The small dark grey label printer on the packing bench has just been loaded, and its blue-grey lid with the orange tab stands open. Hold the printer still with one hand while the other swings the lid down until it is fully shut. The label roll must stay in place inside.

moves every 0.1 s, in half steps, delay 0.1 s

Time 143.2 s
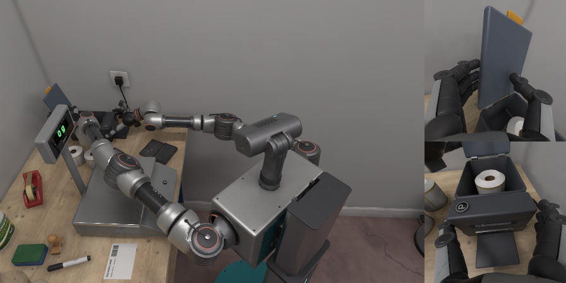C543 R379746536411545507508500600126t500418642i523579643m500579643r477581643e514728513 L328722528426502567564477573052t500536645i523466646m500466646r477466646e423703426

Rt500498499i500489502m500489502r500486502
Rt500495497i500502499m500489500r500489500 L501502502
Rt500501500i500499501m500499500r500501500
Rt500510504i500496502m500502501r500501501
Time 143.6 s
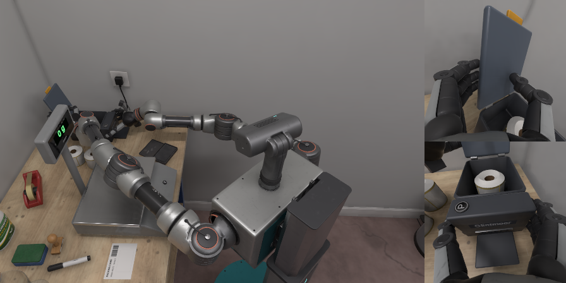C543 R379746537411545507508500600126t500417641i523574646m500567646r477567646e514728513 L328723528426502567564477573052t500536645i523466646m500466646r477466646e422703426

Rt500516507i500490503m500500502r500498502
Ri500490503m500494503r500493503
Rt500515506i500489503m500491502r500490502
Rt500517507i500487502m500489501r500488501
Ri500488502r500489501
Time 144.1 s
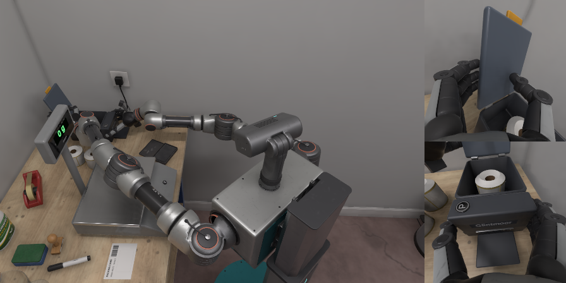C543 R379746536411545507508500600126t500421642i523571647m500569648r477568647e514728513 L328722528426502567564477573052t500536645i523466646m500466646r477466646e422703426

Ri500491502m500492501
hold
L500498500
L503494501497500503500
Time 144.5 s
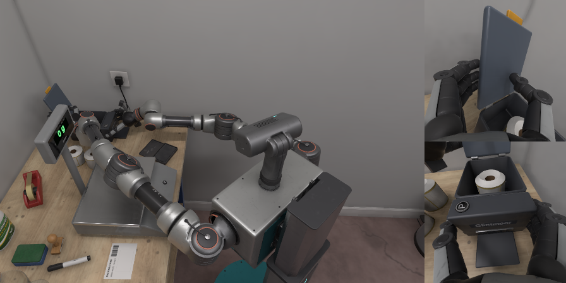C543 R379746537411545507507500600126t500420642i523568646m500567647r477567646e514728513 L328722528426502567564477573052t500536645i523466646m500466646r477466646e422703426

L506490504494500506500
L510484505491498510500
L510480505490498512500
L512476504487500516500
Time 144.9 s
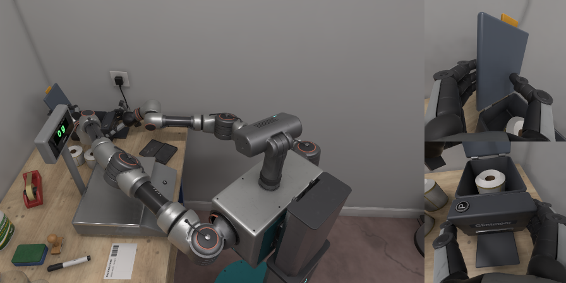C543 R379746537411545506507500600126t500420642i523568646m500567647r477567646e515728513 L329720529425502566565483574052t500536645i523465646m500466646r477466646e423701426

L515476505485500516500i500501500e497484491
L517476505485500516500e493484488
L519480506483502517500e498480490
Rt500517507i500493502m500491502 L526484507478502516500e498476490
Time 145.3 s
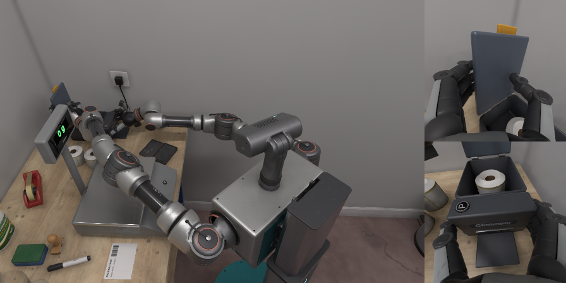C543 R379746537411545506507500600126t500420642i523568646m500567647r477567646e514728513 L332715530425500566566499575052t500536645i523466646m500466646r477466646e423697424

L532490507478502516500e497476486
L539496507480502514500e500474487
L542500504478500510500e501470491
L543504501477498508500e502470487
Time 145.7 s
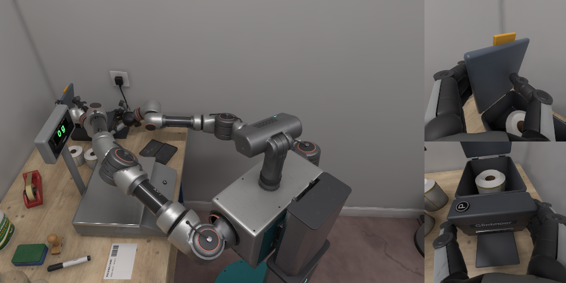C543 R379746537411545506507500600126t500420642i523568646m500567647r477567646e514728513 L339713531426502567566519573052t500536645i523466646m500466646r477466646e423692422

L544508497479498506500e498474484
L544512492478498504500e499474481
L539516486477498502500e497476480
L536522481477498500500e492482477
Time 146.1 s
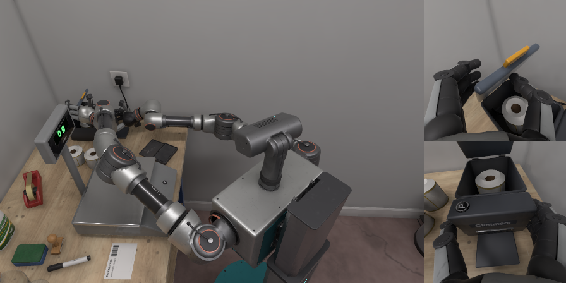C543 R379746537411545506507500600126t500420642i523568646m500567647r477567646e514728513 L349715531425509565564534569052t500536645i523466646m500466646r477466646e422685418

L532528478476498498500e493486481
L526532478478496497500e494492483
L519536476479494495500e488502485
Rt500516506r500489502 L514538474480494492500
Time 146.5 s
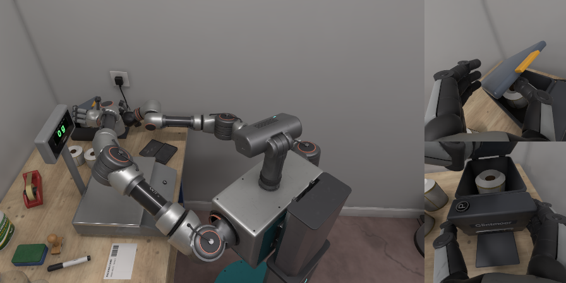C543 R379746537411545506507500600126t500420642i523568646m500567647r477567646e514728513 L356722525423522560562547563052t500536645i523466646m500466646r477466646e420683413

L509534471480494492500
L505522473483496494500t500499500e489502483
L502514471487496494500e483508476
L500510470490496495500e487502477
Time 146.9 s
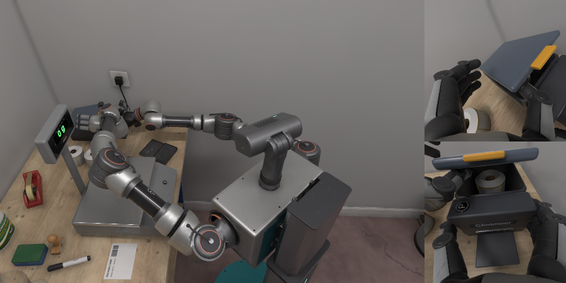C543 R379746537411545507507500600126t500420642i523568646m500567647r477567646e514728513 L358728520422532554562552559052t500536645i523466646m500466646r477466646e419682411

L499504475492496496500
L499504481494498496500
L499506485496498495500
L498508488497498497500
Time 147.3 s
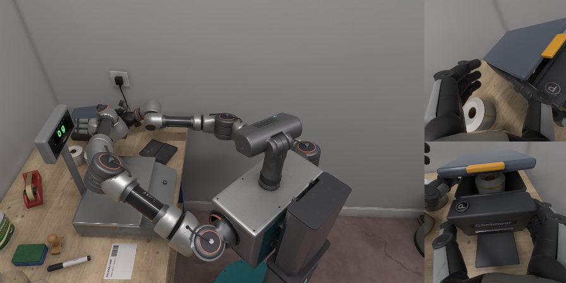C543 R379746537411545507507500600126t500420642i523568646m500567647r477567646e514728513 L358730514422538550562553557052t500536645i523466646m500466646r477466646e417682406

L498506490497498497500
L499504492
L499500492
L501496491497498499500
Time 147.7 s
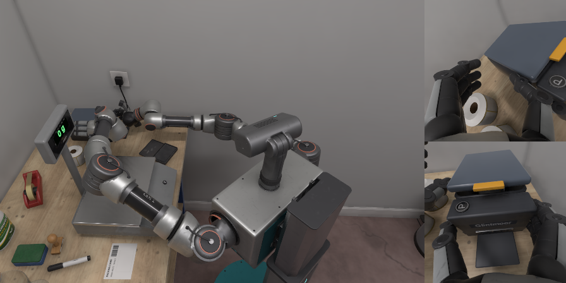C543 R379746537411545507507500600126t500420642i523568646m500567647r477567646e514728513 L358731511422541548563553557052t500536645i523466646m500466646r477466646e416682405

L501496491
Rt500514506m500490502r500488503
L499500498
hold
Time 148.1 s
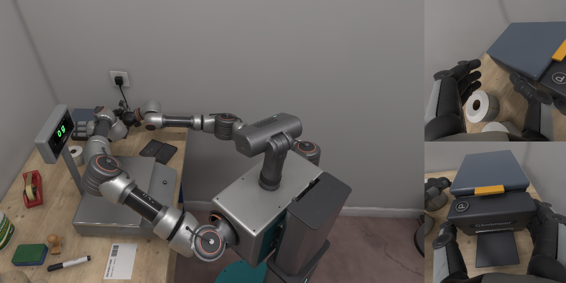C543 R379746537411545507507500600126t500419642i523568646m500567647r477567647e514728513 L358731510422542547563553557052t500536645i523466646m500466646r477466646e416681404

hold
Rt500511505i500495502m500493502r500491502 L510490498
Rt500504502i500498501m500498501r500497501 L520478497499500498500
Rt500499500i500501500m500501500r500501500 L526470495501500497500
Ri500501500m500501500r500501500 L527466492
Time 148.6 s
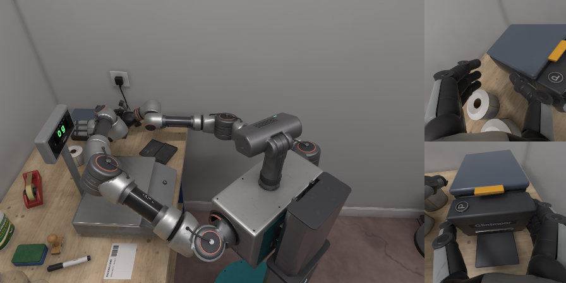C543 R379746537411545507508500600126t500419642i523569646m500567647r477567647e514728513 L360728509422542547563553557052t500536645i523466646m500466646r477466646e416680403

R498502501t500499500i500502500m500502500r500502500 L527466492502502499500
Rt500499500i500502500m500503500r500503500 L526468490501502497500t500503500i500497500m500497500r500497500
Rt500498498i500506499m500507499r500507499 L524470491501502497500t500508500i500492500m500492500r500492500
R500500500499500498500t500494495i500513495m500513495r500513495 L521474492501502497500t500514500i500486500m500486500r500487500
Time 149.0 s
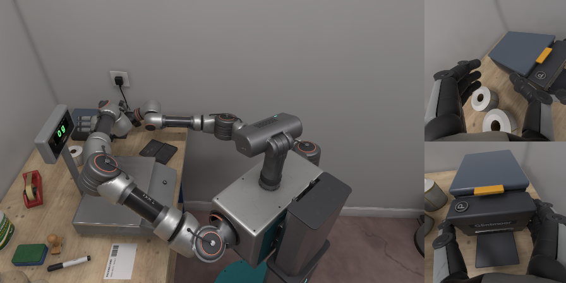C543 R379746537411545507508500600126t500415640i523572646m500570647r477570646e514728513 L366721507423542548564552557052t500536645i523466646m500466646r477465646e417675399

R506494500t500490491i500515492m500516492r500516492 L518476491501502497500t500517500i500483500m500483500r500483500
R515486501500498500500t500493495 L517480489501502497500t500519500i500482500m500482500r500482500
R528480500500494500500t500499499m500507495e531494540 L516478490501502497500t500516500i500484500m500484500r500483500
R534474500501494497500t500502502 L516478490501502497500t500512500
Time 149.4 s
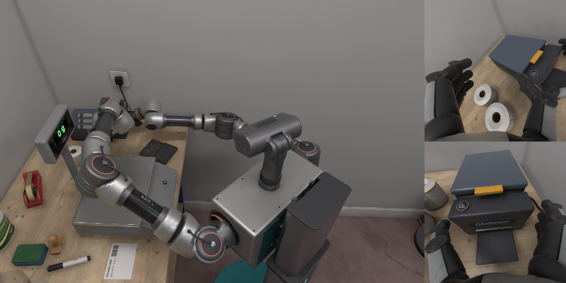C543 R381745537411545507507500600126t500408634i523586639m500585640r477585640e516728515 L370715505425543550566550556087t500552645i523448647m500448647r477448647e417672395

R536474500499494498500t500503502r500501499 L516480490503502497500r500495500
R537474497499494498500 L514482486
R540476498499494498500 L512482487503500497500
R540474500500494500500 L512482487503500497500
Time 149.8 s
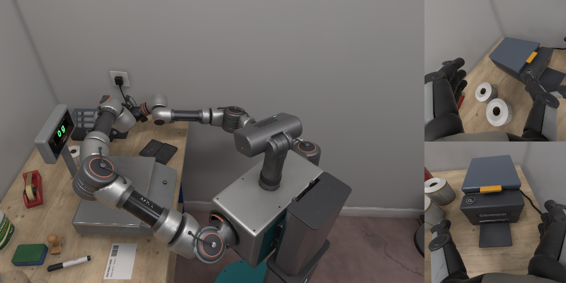C543 R389739537411546503503500600126t500410636i523588638m500588638r477588638e524726524 L374711503426544552568548556107t500563646i523438647m500438647r477437647e417669391

R540474500500494500500 L512484487501502497500
R540476498501496497500 L510486488501502497500
R536480500 L507490491501502497500
R530482500499496498500 L505490492501500497500
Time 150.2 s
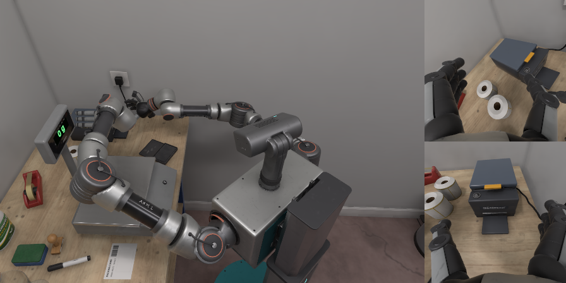C543 R398734536412547501500499600126t500410636i523588638m500588638r477588638e533726531 L377707500428544553569545556108t500564645i523438647m500438647r477437647e417668387

R523486500e525488516 L506492494501500497500
R520490501 L505494496
R511494500 L501498497e503494497
L499500498e504494499
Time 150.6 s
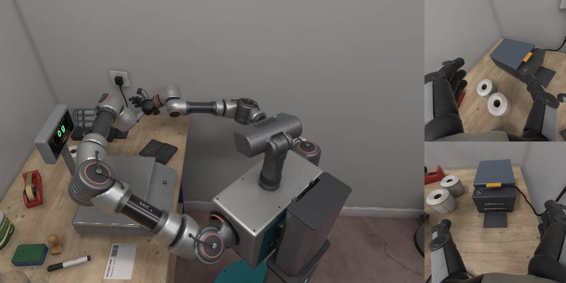C543 R404730536412547499499499600126t500410636i523588638m500588638r477588638e538724535 L378706499429545554570544557109t500564645i523438647m500438647r477437647e417667385

R500502500
hold
hold
hold
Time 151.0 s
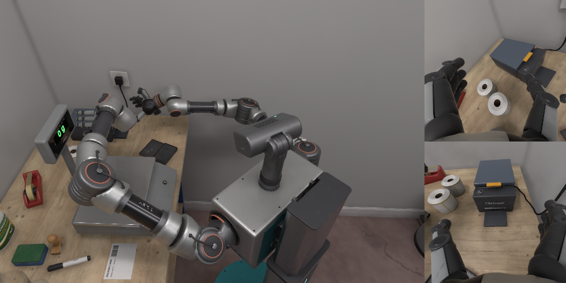C543 R404730536412548499498499600126t500410636i523588638m500588638r477588638e538724536 L378706498429545554570544557109t500564645i523438647m500438647r477437647e418667385

hold
hold
hold
hold
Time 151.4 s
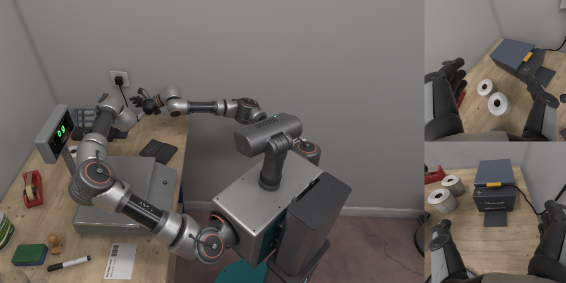C543 R404730536412548499498499600126t500410636i523588638m500588638r477588638e538724536 L378706498429545554570544557109t500564645i523438647m500438647r477437647e418666385

hold
hold
hold
hold
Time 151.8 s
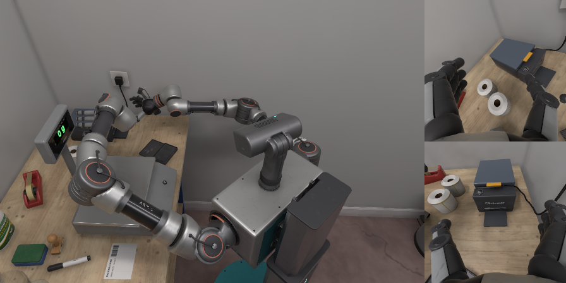C543 R404730536412548499498499600126t500410636i523588638m500588638r477588638e538724536 L378706498429545554570544557109t500564645i523438647m500438647r477437647e418666385

done
